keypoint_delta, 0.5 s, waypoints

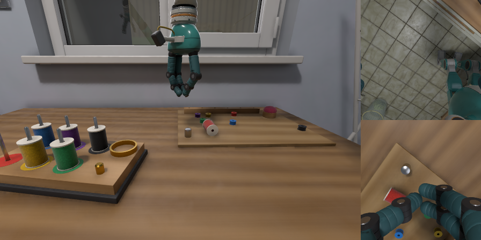R 9 68 415, 1 100 1, -68 0 73, 0, tips 0 -7 145, 12 6 146, -12 6 146. L -467 -285 -79, 0 100 0, 83 0 56, 126, tips 0 75 145, 12 -74 147, -12 -74 147. Base. Head -34 20. Camera 195, 0 34 94, 100 0 0

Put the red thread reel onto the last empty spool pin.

R548536482548499523453497521t500477501i500524501m500522501 B500500500 E500500
